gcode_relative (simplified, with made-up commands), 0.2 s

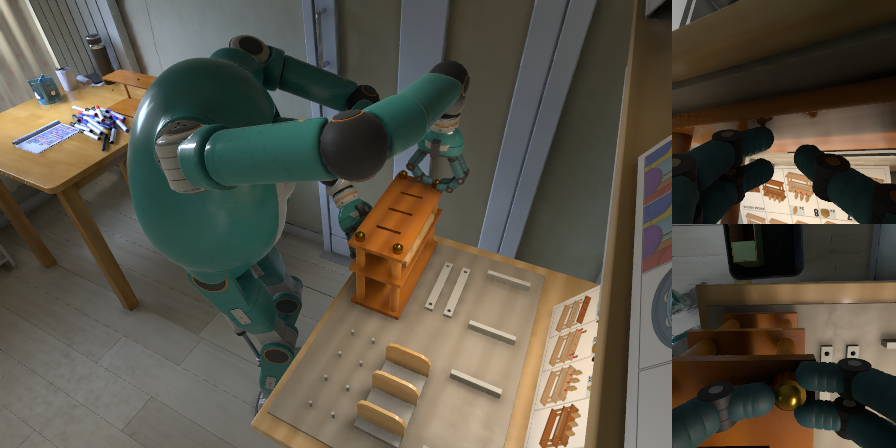R 476 -107 188, 0 1 -100, 91 -40 0, 10, tips 0 -14 128, 12 15 130, -12 13 129. L 360 -185 43, 47 -64 -61, 80 60 0, 12, tips 0 15 145, 12 -15 146, -12 -14 147. Base. Camera 323 -867 753, -6 75 -66, 100 4 -5

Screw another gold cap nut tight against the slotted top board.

T1 G91 G1 X1.1 Y1.6 Z0.0 A-0.1 B0.3 C-24.4 S0.0
T1 M100 (thumb) 0.0 4.0 -1.0
T1 M100 (index) 0.0 -3.0 -0.9
T1 M100 (middle) 0.0 -3.3 -0.9
T2 G91 G1 X0.0 Y0.0 Z0.0 A0.0 B0.0 C0.0 S14.4
